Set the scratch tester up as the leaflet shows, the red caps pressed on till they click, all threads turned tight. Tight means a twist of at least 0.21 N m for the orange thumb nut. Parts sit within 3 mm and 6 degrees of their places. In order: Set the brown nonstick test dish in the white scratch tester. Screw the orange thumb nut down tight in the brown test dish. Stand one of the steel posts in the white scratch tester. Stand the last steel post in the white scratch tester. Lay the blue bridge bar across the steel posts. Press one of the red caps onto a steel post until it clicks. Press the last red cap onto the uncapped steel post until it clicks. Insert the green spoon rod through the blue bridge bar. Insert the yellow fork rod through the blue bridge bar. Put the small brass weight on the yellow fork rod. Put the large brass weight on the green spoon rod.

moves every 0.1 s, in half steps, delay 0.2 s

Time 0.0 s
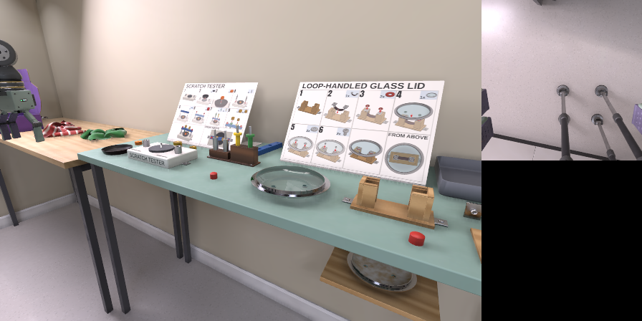C518 R335538436500600500594500466120e269498378

hold
R500494500
R500480500e500482500
R500466500e500464500
R500460500e500456500
R500466500e500462500
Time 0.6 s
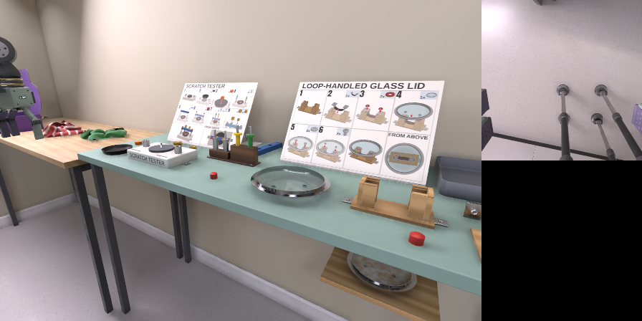C518 R335533436500600500594500466120e269495378

R500478500e500476500
hold
hold
hold
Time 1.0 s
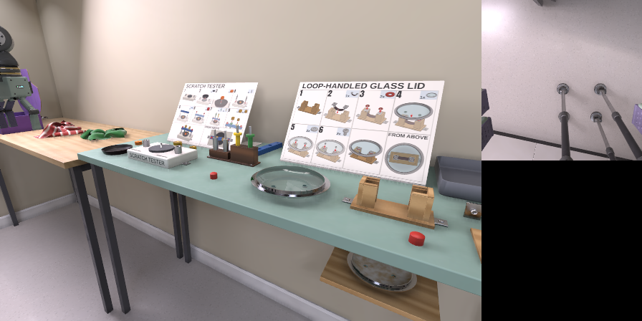C518 R335528436500600500594500466120e269489378

hold
hold
Re495520516
Re491540531
Re491546534
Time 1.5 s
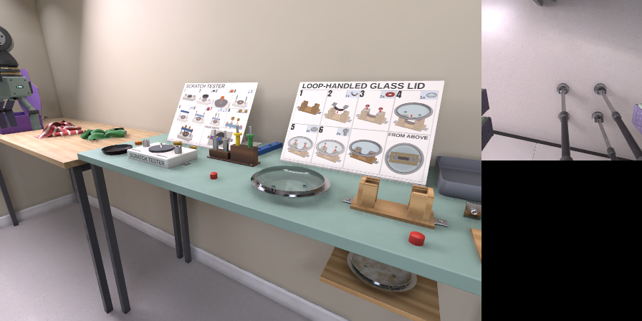C518 R335528436500600500594500466120e269491379

hold
hold
hold
B503498500
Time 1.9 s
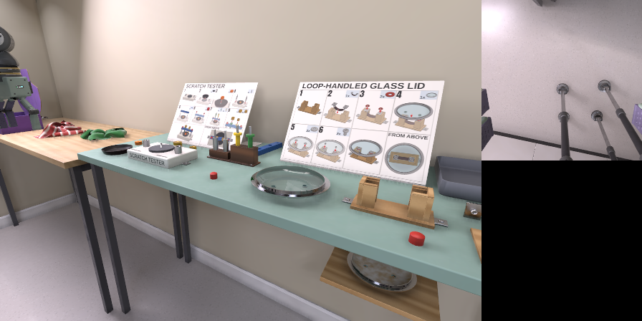C518 R335528436500600500594500466120e268497383

B513493500
B527486500
B540480500
B545477499
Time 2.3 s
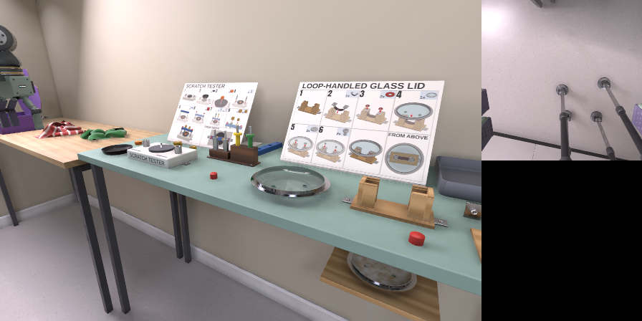C518 R339528440500600500594500466120e272497387

B543478499
B535482500
B520490500
hold
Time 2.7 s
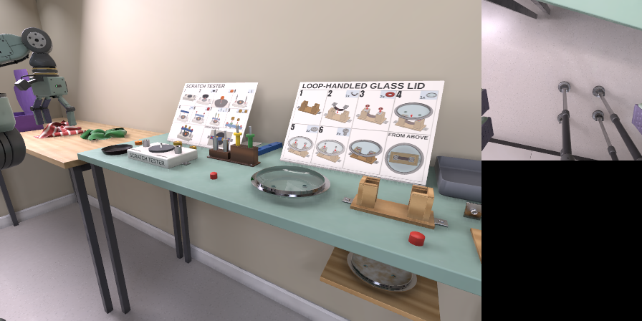C518 R355529454499600500594500465120e287497401

hold
hold
hold
hold
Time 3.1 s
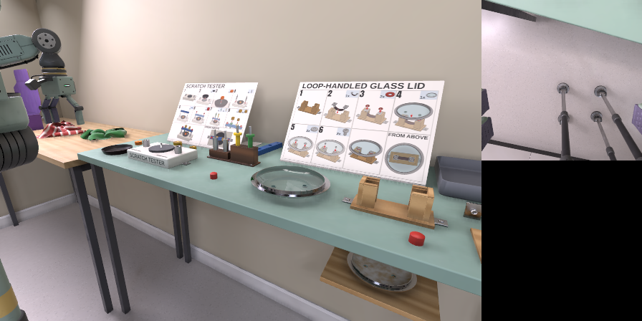C518 R355528454500600500594500465120e288497402

hold
R504504511500490500500
R510508523500478500500
R514510534500470500500
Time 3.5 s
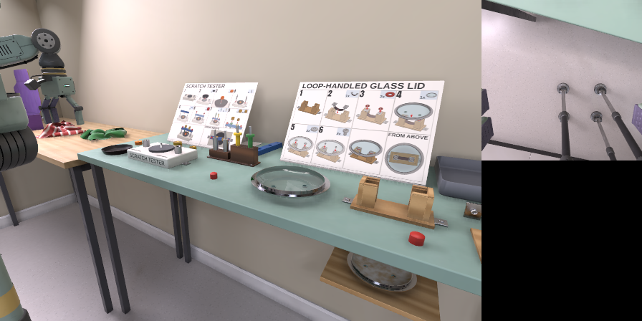C518 R356529455500600500595500468120e288496403

R515512538500466500500
R517514539500462500500
R516514541501462498500
R516514541501462498500e514502534
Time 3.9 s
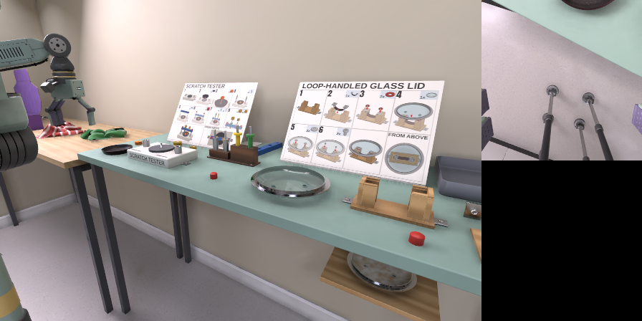C518 R359531463500600499600500492120e292492407

R516514541500462500500e514508540
R517516542500462500500e516500534
R517516542502462501500
R516516541503462500500
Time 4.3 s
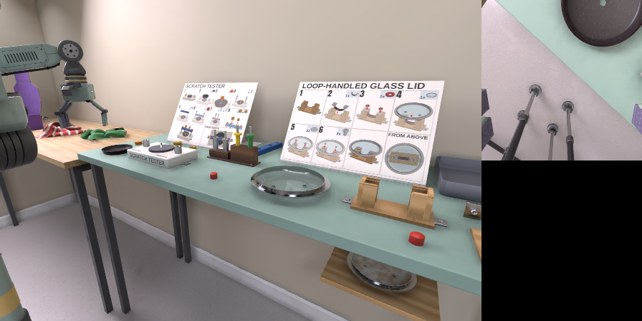C518 R362535472500600499598500521120e296492415

R516518541503462500500
R516520541500462500500e515514538
R517522539500462500500e515526543
R517528539500462500500
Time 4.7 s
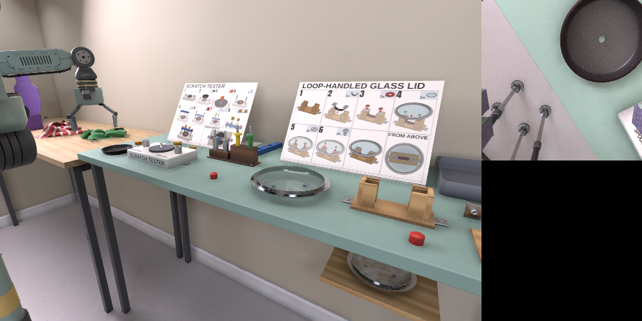C518 R366538481500600500588500548120e300491422

R517532539503462500500
R514536540503462500500
R515542538500462500500
R514546537500464500500
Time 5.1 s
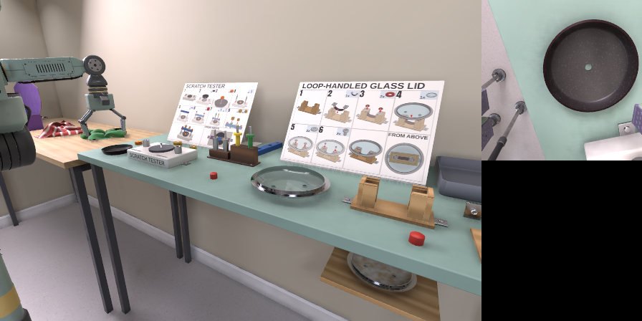C518 R369545490500600500570500571120e304493429

R514548534500466500500
R510540523501476498500
R506532512503488500500
R500516503
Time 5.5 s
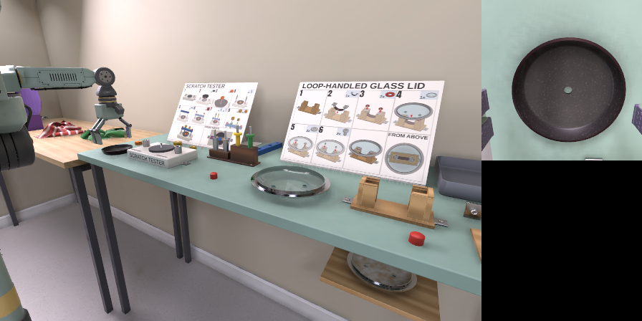C518 R372555497500600499552500586120e307496434

hold
R500500500500500500500
hold
hold
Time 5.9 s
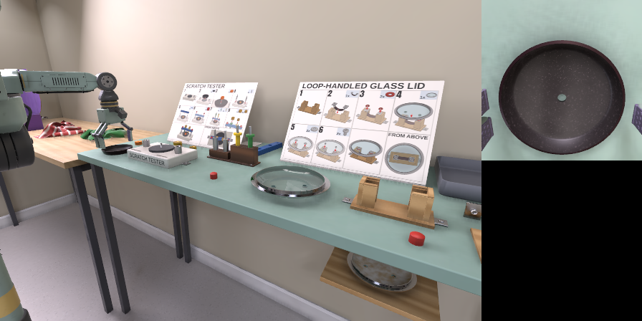C518 R372557497500600500550500586120e307497435

R500502500
R501506498
R501510498
R500512500
R500512500
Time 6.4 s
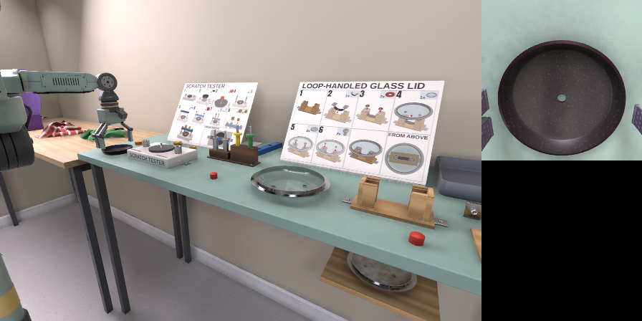C518 R372558497500600500550500586120e307497435

R500512500
R500510500
R500510500
R501512498
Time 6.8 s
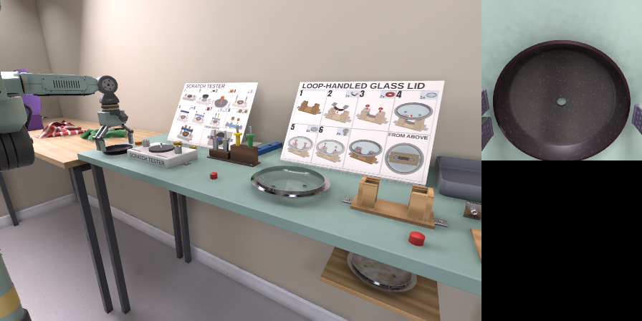C518 R372560497500600500550500586120e307498435

R500512500
R500510500
R500508500
hold
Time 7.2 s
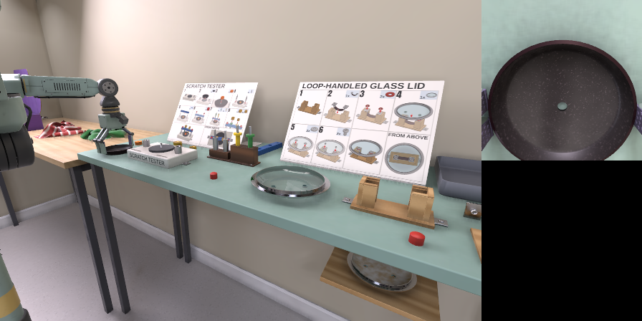C518 R372563497500600500550500586120e306499435

hold
R500500500500500500487
hold
hold
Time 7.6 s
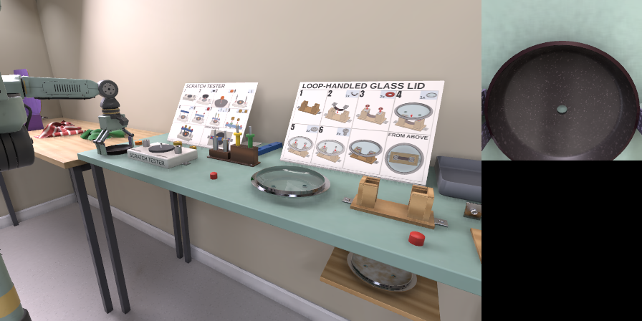C518 R373564497500600500550500586120e306499435

hold
hold
hold
hold
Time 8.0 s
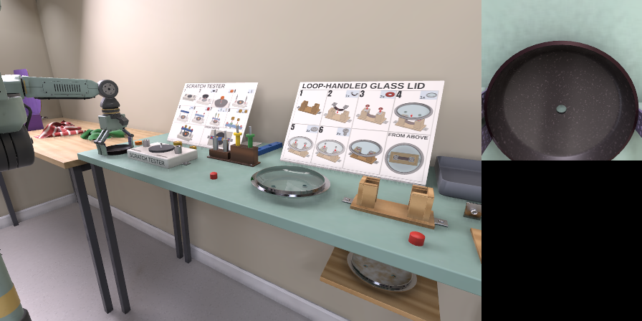C518 R373563497500600500550500586116e306499435

hold
R501484498500498500500
R507464498500494500500
R519444492500482500500e507490503
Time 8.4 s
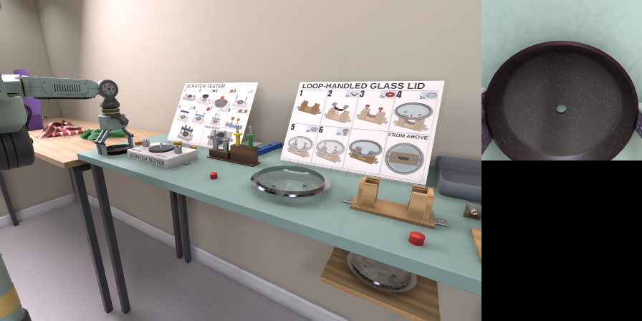C518 R373563497500600500550500586115e306499435

R533432485500470500500e514488508
R542432480500464500500e521472506
R545440480500462500500e522478510
R545450480500460500500e522492518
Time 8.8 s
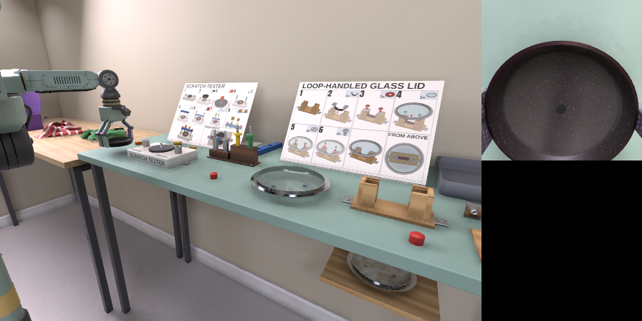C518 R377551495500600500536500593115e309495436

R545458480498462499500e524486514
R547466476498462499500e526482513
R551472475500460500500e526498521
R553480476500462500500e528494520
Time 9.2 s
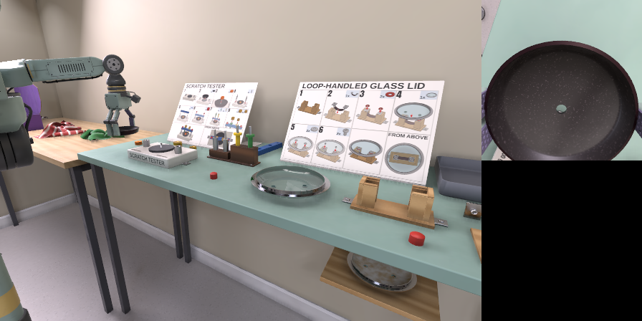C518 R387541490500600500507500600115e314491439

R553488476500462500500e530486517
R555492473500460500500e531498522
R555496473500460500500e531504525
R554500474498462499500
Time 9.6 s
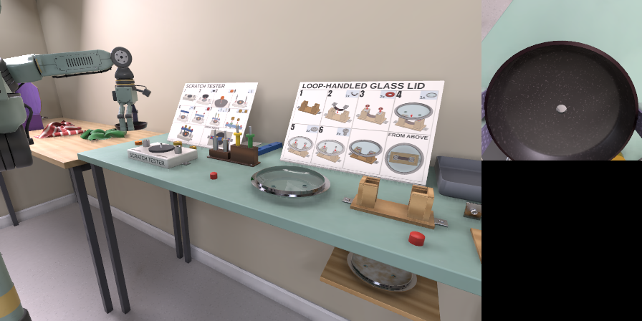C518 R399537485500600501478499598115e321490444

R555500473498462499500e535496520
R555504473500460500500e537506525
R554508474500460500500e536502522
R553512476500460500500e536500519
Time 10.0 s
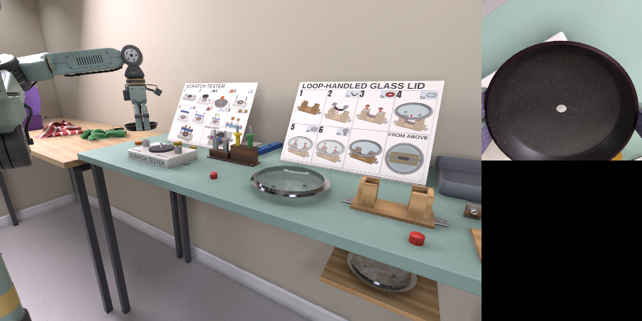C518 R411537479500600500451500587115e328490448

R549516478500462500500e534516525
R545528480500462500500e531518522
R538534482498466499500
R526534487501474498500
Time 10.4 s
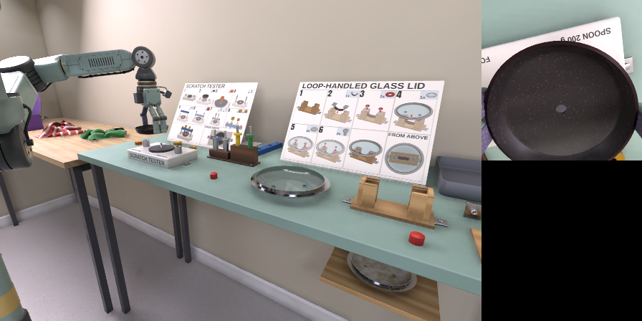C518 R422540474499600500428499569115e336492453

R513526493501486498500
R504516498
R500504500
hold
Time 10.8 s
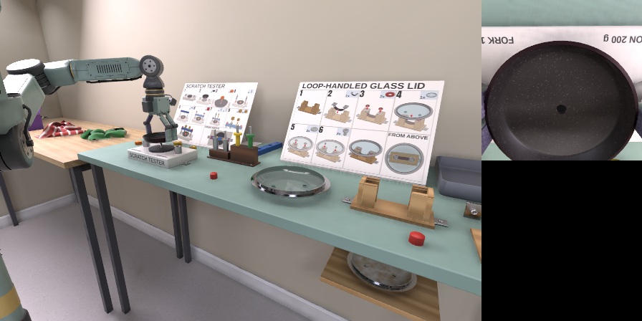C518 R426547472500600500418500557115e338493454

hold
R500500500
R500504500
R502506501
R502508501
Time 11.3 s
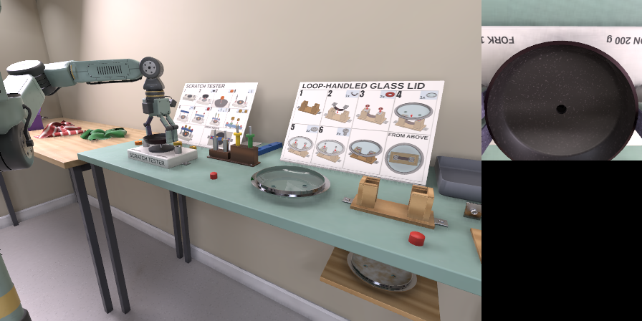C518 R426547472500600500418500557115e338493454

R502510501
R500510500
R500510500
R500510500
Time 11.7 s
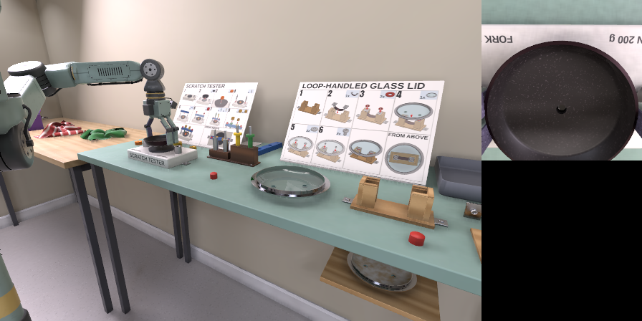C518 R427549472500600500418500557115e338494455

R500510500
R500508500
R500508500
R500508500
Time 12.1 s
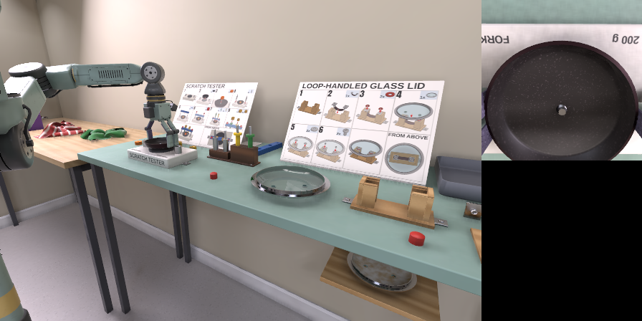C518 R427551472500600500418500557115e338495455

R500508500500500500510
hold
hold
hold
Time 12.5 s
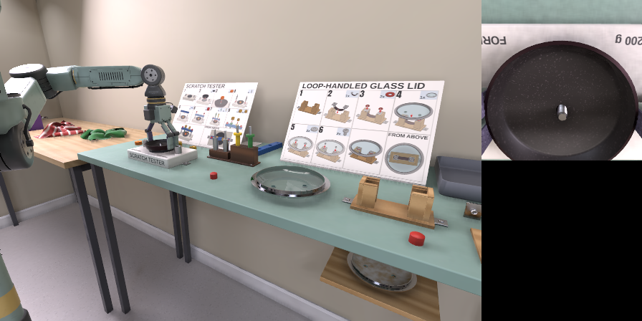C518 R427553472500600500418500557117e338495455

hold
hold
R500482500
R497462503500498500460
R484438520500496500460
